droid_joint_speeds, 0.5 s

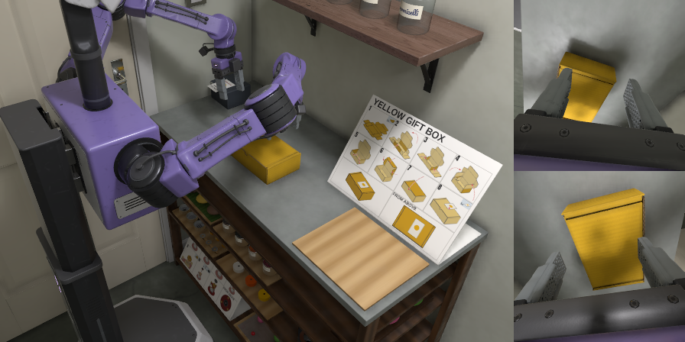R joints 121 20 57 81 -29 -85 -18, 555 -71 159, 0 10 -99, -100 0 0, 94. L joints 137 34 41 96 -25 -76 -20, 534 170 185, 5 -16 -99, 98 21 1, 68. Torso joints 729. Base. Camera -228 -1040 980, 46 64 -62, 82 -58 1

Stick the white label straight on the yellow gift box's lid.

[0.00, 0.00, 0.00, 0.00, 0.00, 0.00, 0.00, 0.00, -0.04, -0.04, -0.27, 0.18, -0.11, 1.06, 0.33, 0.28, 0.000, 0.000, 0.000, 0.000]
